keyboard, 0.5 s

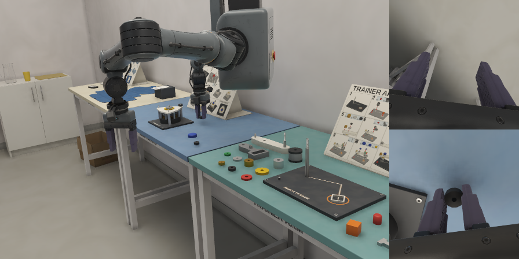R -4 560 2034, 0 100 0, 86 0 -51, 24. L -270 429 1235, 0 100 0, -97 0 25, 67. Base. Camera 601, -2 30 95, 100 7 0

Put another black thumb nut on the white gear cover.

R> a66 r57 w25 q48 x24
